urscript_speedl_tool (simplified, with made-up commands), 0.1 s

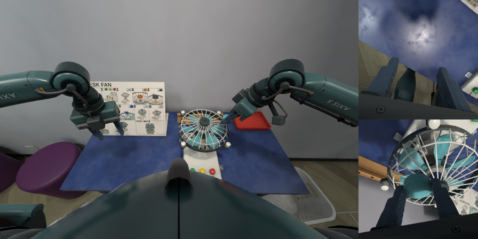R 189 334 311, -28 93 25, -67 0 -74, 39. L -241 349 245, -1 100 -1, 94 1 33, 57. Base. Head 0 48. Camera 1388, 0 74 67, 100 0 0

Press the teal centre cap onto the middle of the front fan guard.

right: speedl(in_tool([-0.210, 0.084, 0.025, -0.03, 0.03, -0.07]), a=5)
right: rq_move(187)
left: speedl(in_tool([0.000, 0.000, 0.000, 0.00, 0.00, 0.00]), a=5)
left: rq_move(122)
set_base([0.000, 0.000, 0.00])
set_head([0.00, 0.00])
